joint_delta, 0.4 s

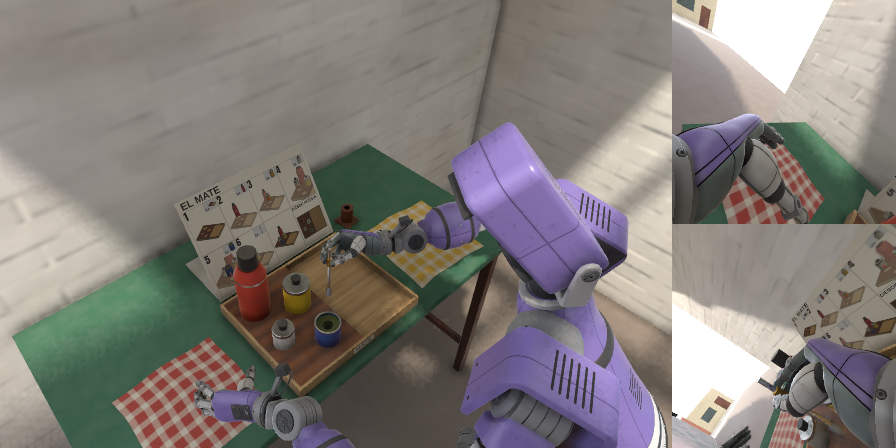R joints 44 58 -44 111 77 5 69, 522 -117 240, 25 97 0, 97 -25 -2, 7, tips 15 35 124, 25 56 126, 6 57 125, -10 42 56. L joints 42 47 -29 107 11 -43 115, 607 223 172, 61 -62 -50, -71 -71 1, 95, tips 15 8 124, 21 -102 126, 4 -102 126, -12 -102 122. Torso joints 464. Base. Camera 166 655 1154, 29 -67 -68, -91 -40 0

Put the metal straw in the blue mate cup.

R671488273489400548623493t502516495i498492497m499493497r500500500 L501501500501501499500500t500500500i500500500m500500500r500500500 B500500500
